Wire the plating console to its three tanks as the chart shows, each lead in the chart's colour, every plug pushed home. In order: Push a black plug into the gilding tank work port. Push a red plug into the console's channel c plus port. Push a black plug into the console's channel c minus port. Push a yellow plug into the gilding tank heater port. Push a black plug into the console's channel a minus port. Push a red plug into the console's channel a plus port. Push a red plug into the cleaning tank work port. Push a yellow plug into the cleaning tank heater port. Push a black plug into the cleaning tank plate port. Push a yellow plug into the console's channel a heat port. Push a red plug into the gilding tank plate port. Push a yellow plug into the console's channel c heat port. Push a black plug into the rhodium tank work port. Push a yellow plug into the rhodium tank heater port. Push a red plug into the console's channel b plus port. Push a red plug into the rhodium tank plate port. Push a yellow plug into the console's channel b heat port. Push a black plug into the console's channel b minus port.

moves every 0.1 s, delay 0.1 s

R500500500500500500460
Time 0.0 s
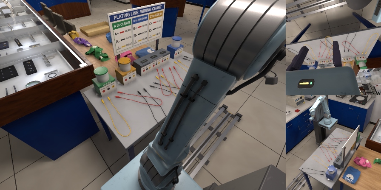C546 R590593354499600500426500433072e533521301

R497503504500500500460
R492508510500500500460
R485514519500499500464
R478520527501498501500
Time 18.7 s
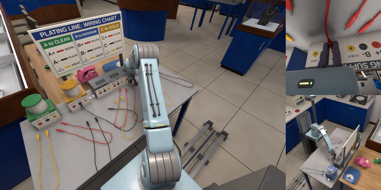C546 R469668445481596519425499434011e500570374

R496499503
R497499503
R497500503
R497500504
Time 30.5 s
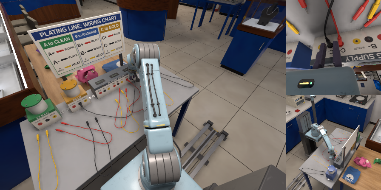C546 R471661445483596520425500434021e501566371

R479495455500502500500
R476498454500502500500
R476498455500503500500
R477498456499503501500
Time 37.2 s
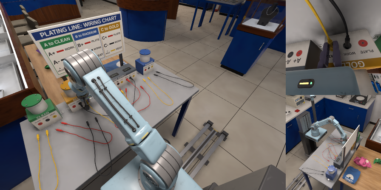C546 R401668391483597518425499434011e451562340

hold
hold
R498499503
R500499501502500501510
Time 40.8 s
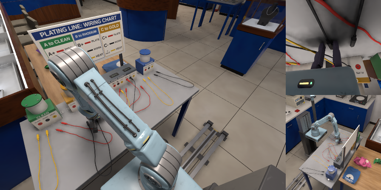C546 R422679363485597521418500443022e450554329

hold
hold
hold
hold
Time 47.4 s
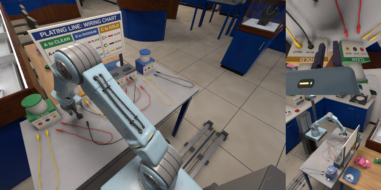C546 R389659356475596509464499407021e453551328

R469502462500492500500
R470506465500493500500
R476515475500495500500
R484523488
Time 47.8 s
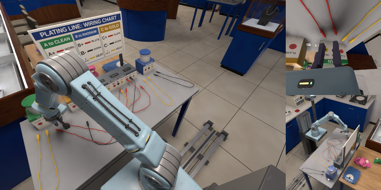C546 R378661343474596506474499403021e447554322

R492522496
R497515500
R500508501
hold
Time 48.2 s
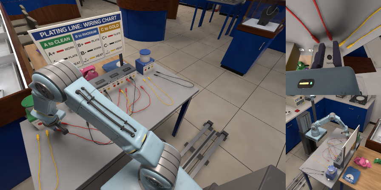C546 R375670341474596506475499403021e440561322

hold
hold
hold
R498505501500498500500
R497511502500497500500
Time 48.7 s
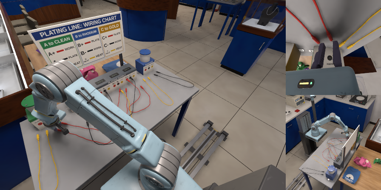C546 R374670341474596506475499403021e440561322

R496515503500497500500
R496515502500498500500
R497512502500499500500
R498510501
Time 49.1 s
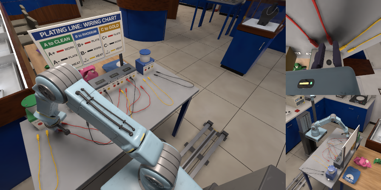C546 R373676342474596505479499402021e437566325

R498507501
R498506501
hold
hold
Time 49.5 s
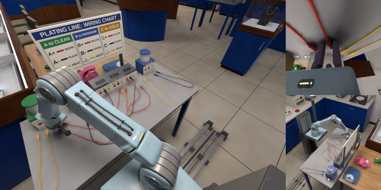C546 R372679342474596505479499402021e436568325

R500499500500500500478
hold
R500500500
hold
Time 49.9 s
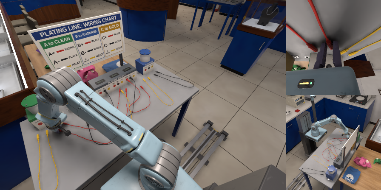C546 R372679342474596505479499402011e436568325

hold
hold
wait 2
R501492501
R502482502
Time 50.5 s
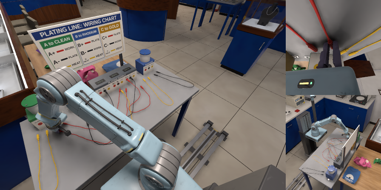C546 R372678342474596505479499402010e437567325

R505470504500501500500
R509463508500503500500
R518467517500506500500
R527477524500509500500
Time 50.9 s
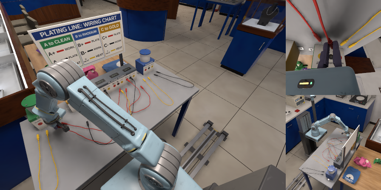C546 R375665346474596506476499403010e444557325

R533488530500511500500
R535496532500512500500
R536500533500514500500
R536500532500515499500
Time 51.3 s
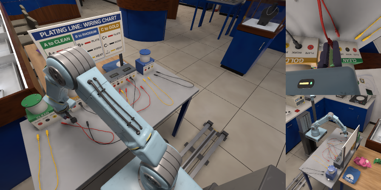C546 R390661359475596511459499409010e453552329

R537500533500514499500
R536500533500514500500
R536500534500514500500
R536500533501514499500
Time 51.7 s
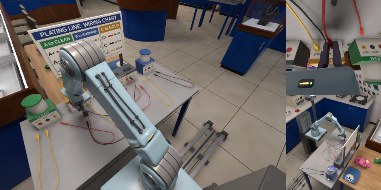C546 R405660374478596516440499420010e459550334

R537500533501512499500
R537500533500510500500
R536501534500507500500
R532504532500503500500
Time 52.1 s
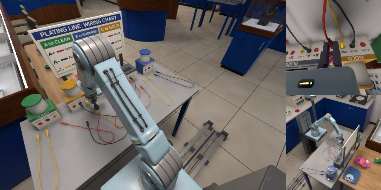C546 R421661389482596520427500432010e467549342

R523510528500501500500
R513516526
R500516521
R492511516
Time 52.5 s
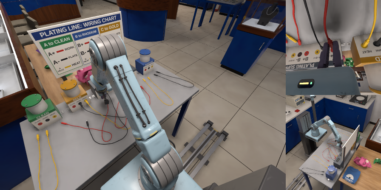C546 R429666401482596520426500433010e470555351

R491506511
R493502508
R496500504
hold
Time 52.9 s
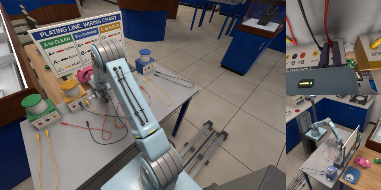C546 R426668406482596520426500433010e468559353

R500500500
hold
hold
R499500501
R498500503
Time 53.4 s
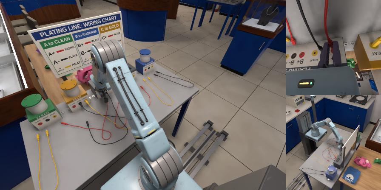C546 R426668406482596520426500433010e468559353

R497500504
R496500504
R496500504
R497500504
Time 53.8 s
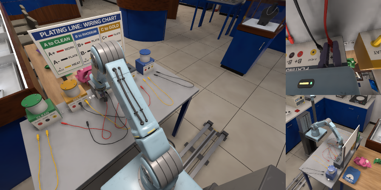C546 R424668408482596520426500433010e468560354

R496500505
R496500506
R495500506
R495500506
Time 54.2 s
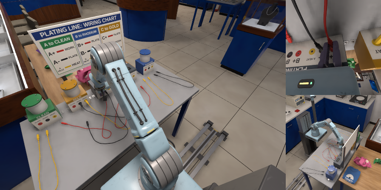C546 R423668409483597519426500433010e467561354

R494500507
R494500508
R496500506
hold
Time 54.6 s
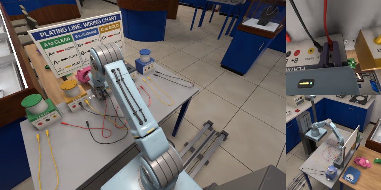C546 R422668410483597519425500433010e466562355

hold
R498500503
R499500501502500501510
R499500501501500501508
R500500501
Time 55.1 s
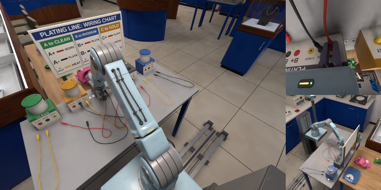C546 R422668410483596520425500433014e466562354

hold
R501499499
R503493495
R503486488499500499500
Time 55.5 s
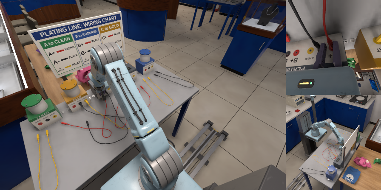C546 R422667409482596520426500433018e467560354

R494482476499498499500
R483484466499496500503
R472489461500492500500
R467495462500488500500
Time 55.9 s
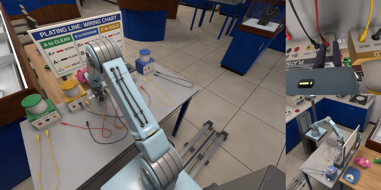C546 R418660398482597518429499430020e465553345

R464499462500486500500
R463499461500485501500
R464499461500484501500
R465499461500484500500
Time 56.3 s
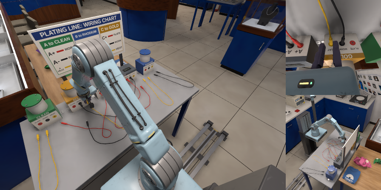C546 R403660380478596514445499416021e459553339

R464499460500484500500
R464499461500485501500
R464501463500486501500
R466505465499489500500
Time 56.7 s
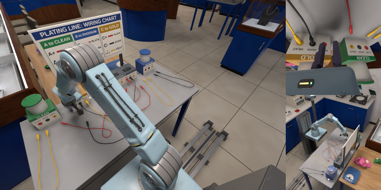C546 R387659363474596508467499406021e452554332

R473515475500492500500
R482523487500496501500
R490522495
R496515500500500500500
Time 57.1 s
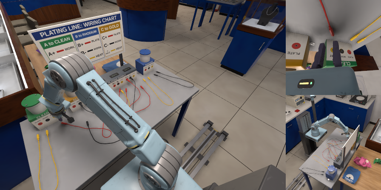C546 R377667353474596505477499403021e445561331

R499507501
hold
hold
R501500500
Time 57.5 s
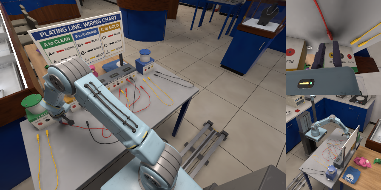C546 R376669353474596505477499403021e444563331

R501501500
R499505501500499500500
R498511501
R497515501500498500500
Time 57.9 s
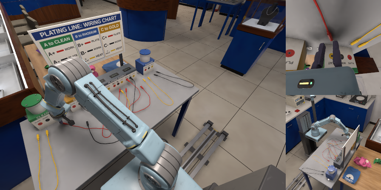C546 R376672354474596505478499403021e443565332

R497514501
R497512502
R498511501
R499508500
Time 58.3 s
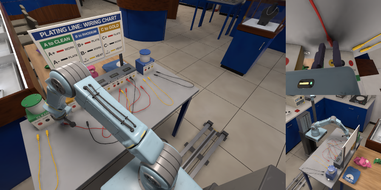C546 R375678354474596505479499402021e440569334

R499505500
hold
hold
R500500500500500500478
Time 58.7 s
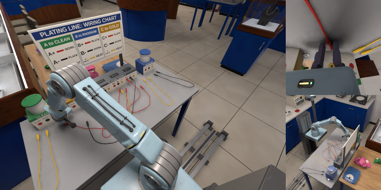C546 R375679354473596505479499402021e440570334

hold
hold
hold
hold
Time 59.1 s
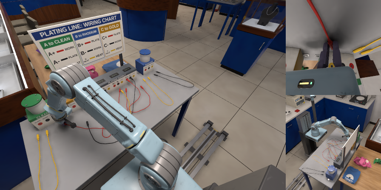C546 R374679354473596505479499402010e440570334

hold
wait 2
R505493499
R510487497500501500500
R507486494500505500500
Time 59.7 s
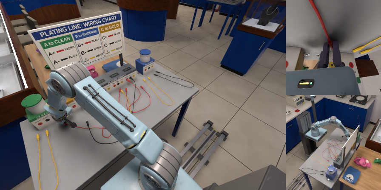C546 R377676354473596505478499402010e442567333

R501489491500511499500
R495492491501514499500
R491494491501516500500
R489496493501517500500
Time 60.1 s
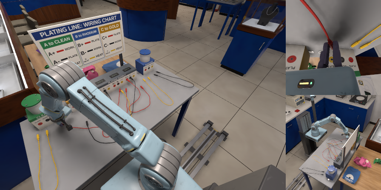C546 R375672350475596511459500409010e438564323

R490496493500518500500
R490496493500518500500
R489496494501517500500
R487496493501516500500
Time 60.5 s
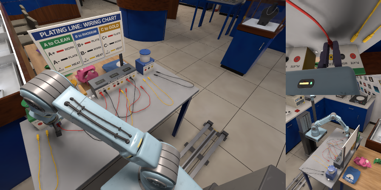C546 R371671347479596517436500423010e433565312

R485495493500515500500
R482494496500509500500
R480494500
R484497503
